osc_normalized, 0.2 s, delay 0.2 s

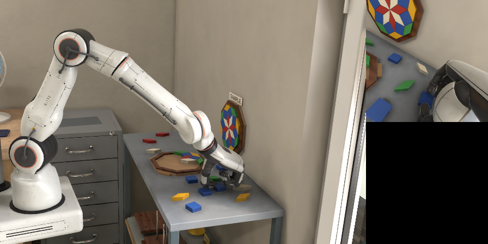R 631 -177 7, 2 21 -98, 100 -5 0, 15, tips 24 39 154, 25 90 156, 9 61 103, -14 57 92, -30 55 83. Base. Camera -21 -1311 618, 39 87 -28, 92 -40 3

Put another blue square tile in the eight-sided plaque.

[-0.002, 0.086, 0.110, 0.002, 0.004, -0.014, 1.00, 0.000, 0.000, 0.000, 0.000, 0.000, 0.000, 0.000, -0.003, -0.014, -0.006, 0.000, -0.016, 0.003, 0.002, -0.011, 0.000, 0.000, 0.000]
